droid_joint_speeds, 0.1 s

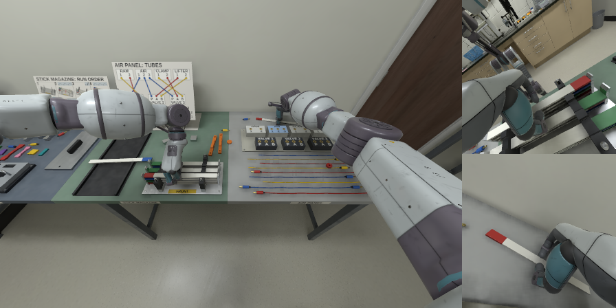R joints 96 22 -83 33 60 -44 35, 1043 -309 819, 0 0 -100, 98 -22 0, 5, tips 24 38 133, 27 74 135, 9 54 93. L joints 114 45 -112 101 116 -92 -129, 562 223 890, 0 1 -100, 100 -1 0, 12, tips 25 -34 133, 26 -78 135, 9 -55 79. Torso joints 475. Base. Head 0 48. Camera 197 0 1436, 67 0 -74, 0 -100 0

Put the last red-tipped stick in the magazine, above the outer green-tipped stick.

[0.00, 0.00, 0.00, 0.01, 0.00, 0.00, 0.00, 0.97, 0.000, 0.000, 0.000, 0.000, 0.000, 0.000, 0.000, 0.000, -0.020, 0.01, 0.00, 0.01, 0.02, 0.01, -0.01, 0.02, 0.91, 0.007, -0.016, 0.000, 0.004, -0.013, 0.000, 0.000, 0.000, 0.040, 0.000, 0.000, 0.000, 0.00, 0.00, 0.00]
